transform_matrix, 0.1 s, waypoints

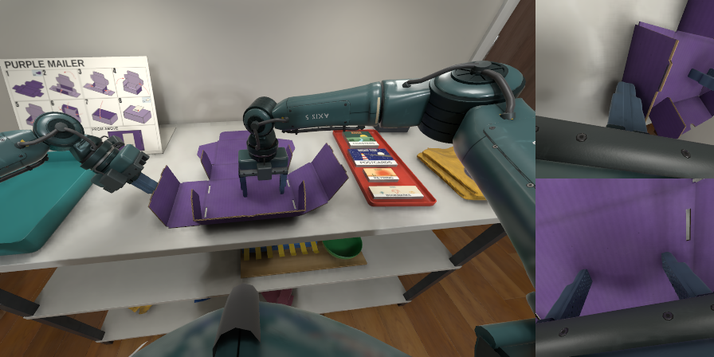R 483 -36 815, 1 0 -100, 1 -100 0, 88. L 476 221 841, 2 -56 -83, 0 -83 56, 0. Base. Head -6 42. Camera 110 -9 1192, 74 -8 -67, -10 -99 0
right matrix: 1.000 0.009 0.012 0.483 0.009 -1.000 -0.001 -0.036 0.012 0.001 -1.000 0.815; gripper: 0.088
left matrix: 1.000 0.003 0.016 0.476 0.012 -0.830 -0.557 0.221 0.012 0.557 -0.830 0.841; gripper: 0.000
base: 0.000 0.000 0.000
head: -0.104 0.734

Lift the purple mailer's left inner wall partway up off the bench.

right matrix: 1.000 0.009 0.007 0.482 0.009 -1.000 -0.016 -0.038 0.006 0.016 -1.000 0.796
left matrix: 1.000 0.000 0.010 0.478 0.006 -0.830 -0.558 0.210 0.008 0.558 -0.830 0.848
base: 0.000 0.000 -0.001
head: -0.099 0.733
